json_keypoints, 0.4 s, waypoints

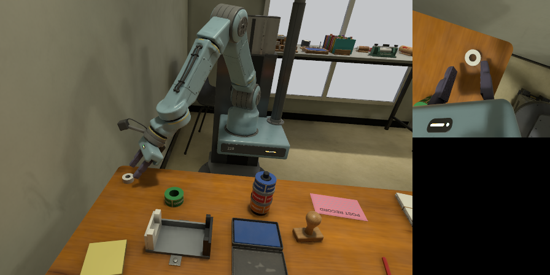R 565 -347 42, 32 -56 -76, -87 -50 0, 46. Camera 1126 -105 465, -87 -5 -49, -9 100 5
{"arm": {"points": [526.6, -279.5, 133.2, 593.6, -330.5, 41.4, 536.0, -363.4, 41.7]}}

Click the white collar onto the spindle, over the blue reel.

{"arm": {"points": [538.7, -298.6, 107.5, 592.6, -356.9, 15.7, 561.0, -375.0, 15.9]}}
